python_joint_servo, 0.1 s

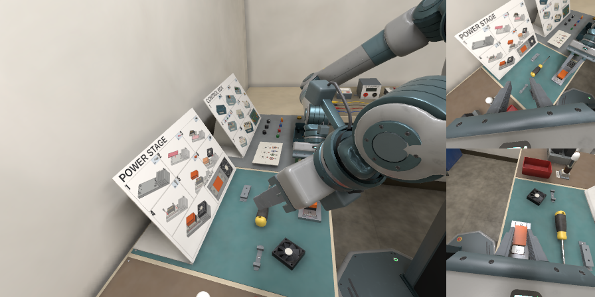R joints 41 42 -73 126 -133 56 6, 459 -27 46, 21 60 -77, 95 -32 0, 33. L joints 106 56 -115 116 -85 35 -4, 613 175 262, 32 -56 -76, -87 -50 0, 51. Torso joints 835. Camera 679 486 556, 5 -86 -51, -99 1 -10
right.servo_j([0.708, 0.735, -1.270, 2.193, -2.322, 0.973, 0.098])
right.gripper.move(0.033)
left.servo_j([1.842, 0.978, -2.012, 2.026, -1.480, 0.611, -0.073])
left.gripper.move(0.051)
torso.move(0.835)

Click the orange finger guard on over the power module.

right.servo_j([0.725, 0.722, -1.270, 2.199, -2.311, 1.016, 0.112])
right.gripper.move(0.024)
left.servo_j([1.845, 0.980, -2.012, 2.030, -1.480, 0.613, -0.070])
